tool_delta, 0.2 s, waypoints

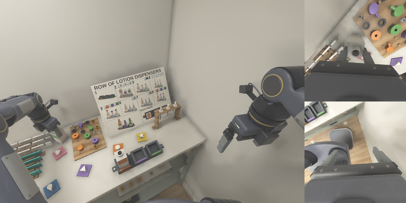R 261 385 214, 0 100 0, 99 0 17, 110. L -500 623 412, 0 100 0, 94 0 -34, 45. Base. Camera 697, 0 69 72, 100 0 0

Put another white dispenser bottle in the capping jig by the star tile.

R500501501500500500500 L502510416500501501495 B500500500
